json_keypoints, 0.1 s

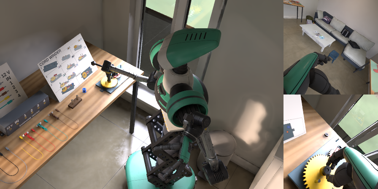R 304 -514 62, 2 1 -100, -51 -86 -2, 15, tips 9 29 124, 24 60 124, 6 57 123, -11 43 56, -22 42 51. L 222 503 568, 85 -1 -53, 8 -98 15, 96, tips 15 12 123, 21 -106 124, 4 -106 125, -13 -107 122, -28 -104 102. Base. Camera 496 1120 1613, -18 -67 -72, -98 18 8
{"right": {"points": [301.7, -515.3, 182.3, 312.7, -499.1, 62.6, 295.0, -529.1, 62.0], "thumb": [8.9, 28.6, 124.1], "index": [23.7, 59.5, 124.4], "middle": [6.1, 57.1, 122.8], "ring": [-10.6, 42.8, 56.1], "little": [-22.2, 41.9, 50.9]}, "left": {"points": [120.6, 505.2, 632.2, 226.8, 446.4, 577.2, 217.5, 560.6, 559.3], "thumb": [15.1, 12.0, 123.1], "index": [21.1, -105.6, 124.2], "middle": [4.0, -106.2, 125.3], "ring": [-12.6, -106.9, 121.5], "little": [-28.1, -104.4, 102.2]}, "base": [0.0, 0.0, 0.000]}

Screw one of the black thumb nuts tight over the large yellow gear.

{"right": {"points": [301.2, -518.2, 181.4, 307.5, -509.0, 61.5, 295.0, -525.4, 61.4], "thumb": [15.9, 46.6, 119.1], "index": [22.5, 54.6, 123.1], "middle": [6.1, 56.2, 122.2], "ring": [-10.3, 42.7, 55.9], "little": [-21.4, 41.1, 50.7]}, "left": {"points": [120.0, 504.0, 632.7, 226.2, 445.2, 577.8, 216.9, 559.4, 560.0]}, "base": [0.2, 0.0, 0.000]}
